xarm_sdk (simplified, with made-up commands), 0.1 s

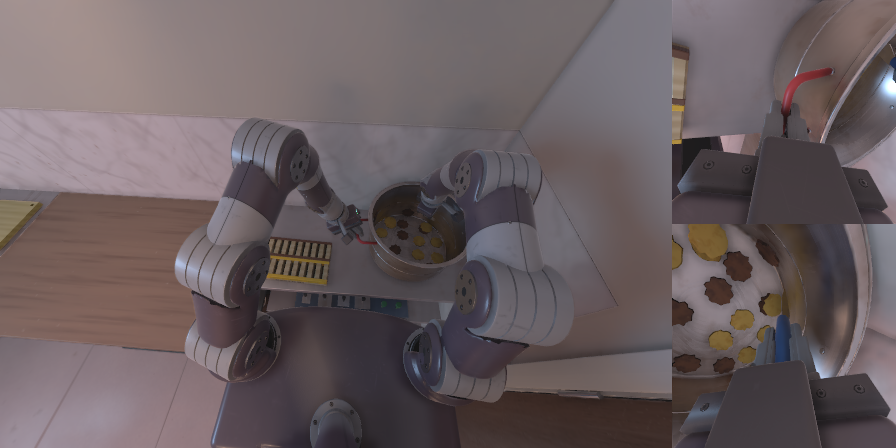R 529 -276 950, 31 -26 -91, 75 -52 41, 18. L 423 -30 947, 11 -49 -87, 18 -85 50, 9. Base. Camera 14 5 1614, 55 5 -84, 9 -100 0
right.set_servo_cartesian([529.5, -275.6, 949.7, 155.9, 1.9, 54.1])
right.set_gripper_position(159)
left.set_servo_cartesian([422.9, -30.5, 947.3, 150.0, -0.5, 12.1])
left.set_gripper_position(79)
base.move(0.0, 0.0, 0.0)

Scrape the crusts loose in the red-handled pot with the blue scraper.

right.set_servo_cartesian([534.4, -258.7, 956.7, 156.3, 1.5, 66.1])
right.set_gripper_position(0)
left.set_servo_cartesian([422.3, -30.1, 947.4, 149.9, -0.6, 11.2])
left.set_gripper_position(0)
base.move(-0.2, -0.1, 0.0)
